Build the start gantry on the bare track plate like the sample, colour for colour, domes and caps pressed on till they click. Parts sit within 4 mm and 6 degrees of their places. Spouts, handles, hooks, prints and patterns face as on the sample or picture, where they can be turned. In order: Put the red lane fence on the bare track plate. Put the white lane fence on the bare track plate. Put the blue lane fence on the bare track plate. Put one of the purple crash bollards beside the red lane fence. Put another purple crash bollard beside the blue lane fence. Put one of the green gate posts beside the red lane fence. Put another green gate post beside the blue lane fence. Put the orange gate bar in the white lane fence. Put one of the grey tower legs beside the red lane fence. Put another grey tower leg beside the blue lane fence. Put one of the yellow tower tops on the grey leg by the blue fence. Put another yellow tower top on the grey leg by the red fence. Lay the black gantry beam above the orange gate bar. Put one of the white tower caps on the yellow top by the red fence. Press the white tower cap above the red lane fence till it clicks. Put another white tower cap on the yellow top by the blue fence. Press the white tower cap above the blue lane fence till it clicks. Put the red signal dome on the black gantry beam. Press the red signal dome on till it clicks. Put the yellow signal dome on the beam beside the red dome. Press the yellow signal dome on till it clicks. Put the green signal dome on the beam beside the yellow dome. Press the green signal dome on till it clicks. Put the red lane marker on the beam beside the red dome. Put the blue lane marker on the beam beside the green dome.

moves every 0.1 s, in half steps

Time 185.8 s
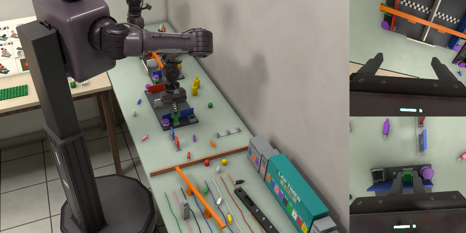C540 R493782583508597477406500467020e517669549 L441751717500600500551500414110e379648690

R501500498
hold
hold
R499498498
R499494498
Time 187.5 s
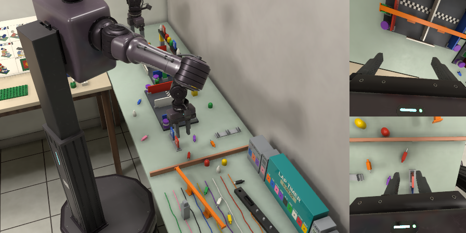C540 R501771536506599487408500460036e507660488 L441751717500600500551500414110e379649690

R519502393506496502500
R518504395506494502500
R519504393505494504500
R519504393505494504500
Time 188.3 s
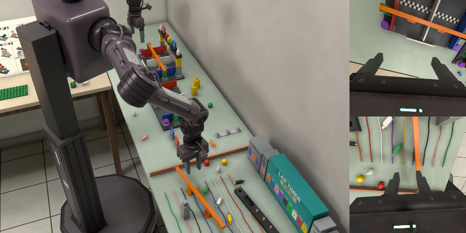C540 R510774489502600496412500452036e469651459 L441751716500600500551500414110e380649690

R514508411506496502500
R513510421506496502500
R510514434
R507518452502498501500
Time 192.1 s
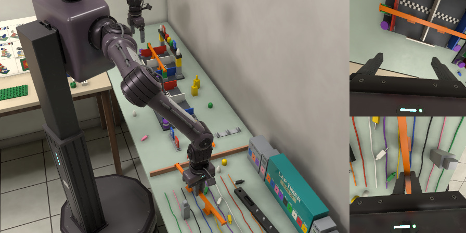C540 R514781472500600500414500449011e470651460 L441751716500600500551500414110e380648690

R486450550
R482456574500502500500
R479464592500504500500e492500498
R475472599500504500500e506510502
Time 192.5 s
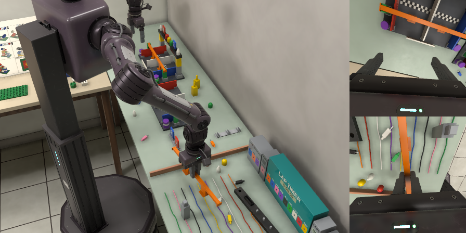C540 R510771487500600500413500452011e466648458 L441751717500600500551500414110e380648690

R474478601500504500500e523514506
R476480601500504500500e535518510
R476484603500504500500
R474486603
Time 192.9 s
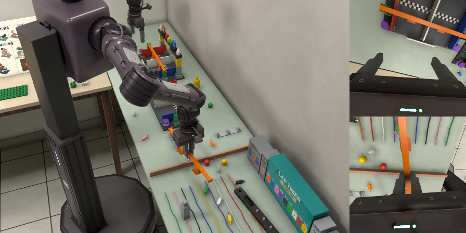C540 R505767510500600500411500454011e472651460 L441751717500600500551500414110e380649690

R474486601502504501500
R476486601
R476488603500504500500
R474488603500504500500
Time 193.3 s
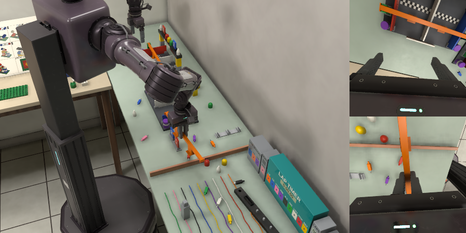C540 R500764533500600500410500457011e490656470 L441751717500600500551500414110e380649690

R476488603500504500500
R476490603500504500500
R474490603500504500500e584518610
R474490603500504500500e572514623
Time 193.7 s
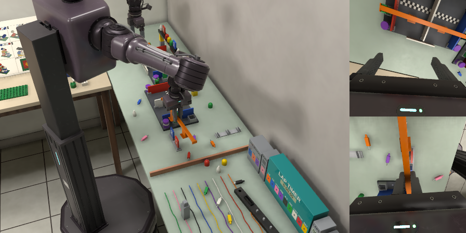C540 R495762556500600500409500459011e509661491 L441751717500600500551500414110e380649690

R476492601500504500500e559510626
R474494603502504501500
R476494603502504501500
R474496601500504500500
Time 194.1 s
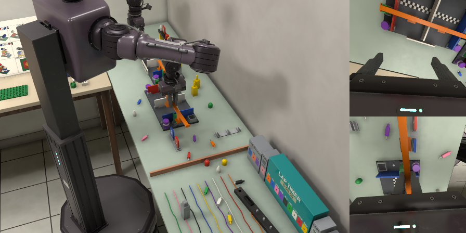C540 R490761579500600500407500462011e519663518 L441751717500600500551500414110e379648690

R474498603500504500500
R474502603500504500500e497510615
R475506599502504501500e487508608
R478512594502504501500e482492603
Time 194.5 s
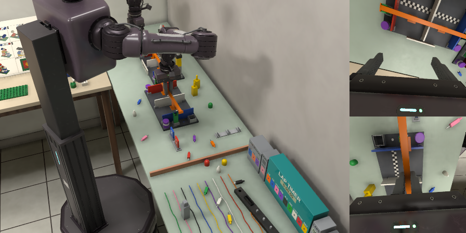C540 R484761603500600499406500465011e519666544 L441751717500600500551500414110e379648690

R480524580e477496591
R484532564502502499500
R489540541
R497542520
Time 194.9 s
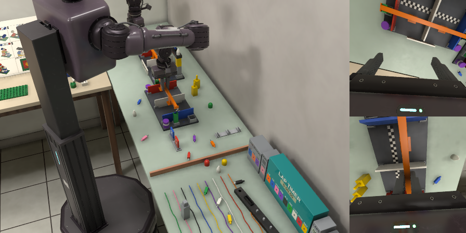C540 R481769618500600500406500467011e514668560 L441751717500600500551500414110e379648690

R498536506
R501526498500500500500
R499512498
R499502498
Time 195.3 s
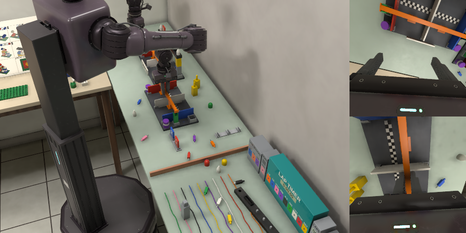C540 R481775619500600500406500467011e512672561 L441751717500600500551500414110e379648690

hold
hold
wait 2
R501498496
R502498494
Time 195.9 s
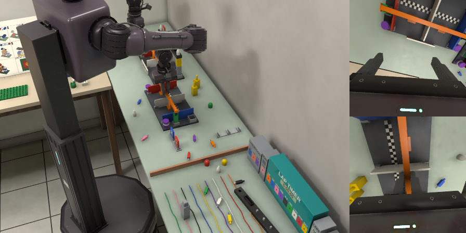C540 R481775619500600500406500467011e512672561 L441751717500600500551500414110e379649690

R501498496
hold
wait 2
R499502498
R499504498
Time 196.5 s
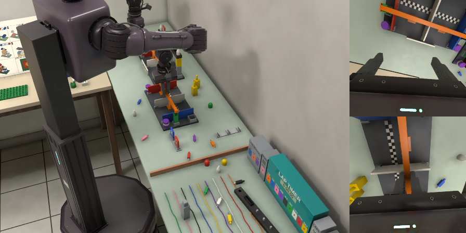C540 R481775619500600500406500467011e512672561 L441751717500600500551500414110e379649690

R499508496
R499510496
R499512498
R499514498
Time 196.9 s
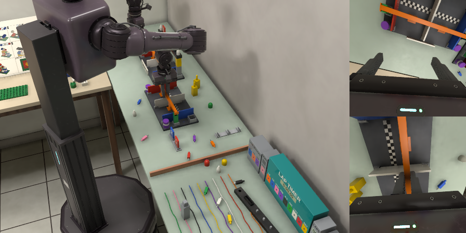C540 R481778619500600500406500467011e512673561 L441751717500600500551500414110e379649690

R501514498
R501510496
R501506496
hold
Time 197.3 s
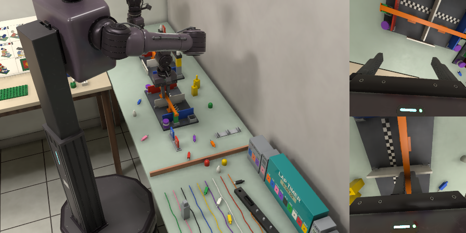C540 R480780619500600500406500467011e511674561 L441751717500600500551500414110e379648690

hold
hold
R501500496500502500537
hold
hold
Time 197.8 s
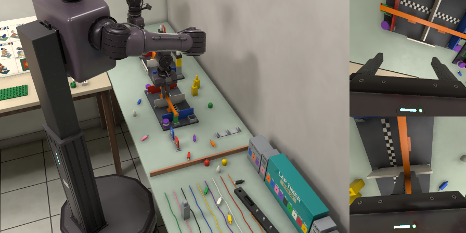C540 R481780619500600500405500468011e511674561 L441751717500600500551500414110e379649690

R499498498
hold
R501494498
R501482496
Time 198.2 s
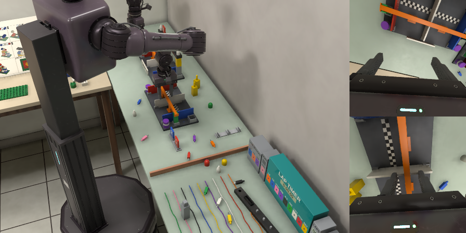C540 R481780619500600500405500468048e511674561 L441751717500600500551500414110e379649690

R501468490
R502466469500498500500
R507470446502498501500e522476456
R509480422504498501500
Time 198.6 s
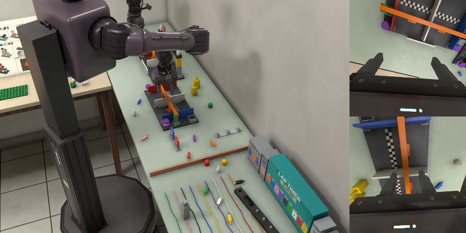C540 R481773613500600501406500467048e515670555 L441751717500600500551500414110e379648690

R511486406504498501500
R512490395503498503500
R513490394503498503500
R511492393504498501500e505480385
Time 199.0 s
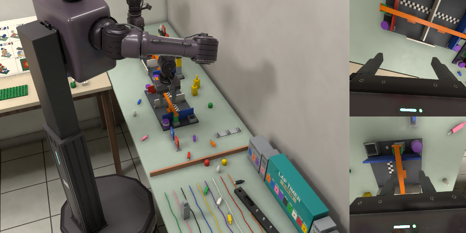C540 R484770591498600504406500465048e520667532 L441751717500600500551500414110e379648690

R511494391504498501500e493480376
R513494392504498501500e480478370
R513496392504498501500
R510496395503498503500
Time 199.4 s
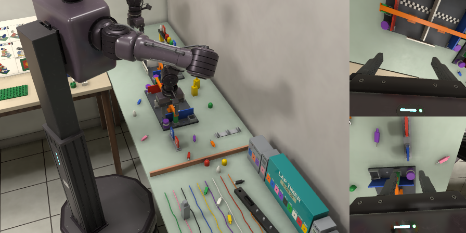C540 R487769567498600507407500464048e515662502 L441751717500600500551500414110e379649690

R511496393505498504500
R511496391506496502500
R511496391
R511494393504498501500
